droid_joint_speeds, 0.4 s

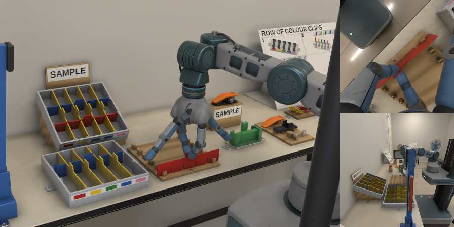R joints 110 -136 68 22 -82 90 109, 398 123 60, 0 -1 -100, 100 0 0, 0, tips 0 -9 158, 124 0 139, 0 10 158, -124 0 138. Torso joints 511. Camera -513 776 636, 78 -50 -39, -52 -85 5

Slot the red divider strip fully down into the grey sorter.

[-0.04, 0.03, -0.09, 0.09, 0.03, 0.00, -0.02, 1.00, 0.000, 0.020, -0.017, -0.020, 0.000, 0.017, 0.000, -0.034, -0.026, 0.020, 0.000, 0.019, 0.000]
